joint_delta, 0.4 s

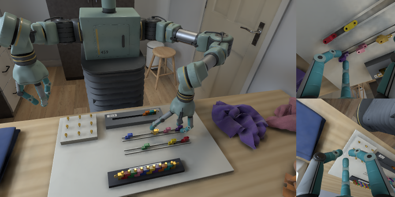R joints 103 57 -82 116 -123 131 104, 417 -285 165, 0 0 -100, 1 100 0, 18, tips 0 -17 146, 14 9 146, -14 9 146. L joints 95 38 -98 96 -118 102 -65, 525 202 37, 0 0 -100, -1 -100 0, 86, tips 0 111 126, 18 -10 146, -18 -10 147. Torso joints 250. Base. Camera 987 -84 584, -75 24 -62, 26 96 6

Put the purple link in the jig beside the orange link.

R500500500500500500500501t500500500i500500500m500500500 L500500500500500500500490t500501499i493504500m508504500 B500500500
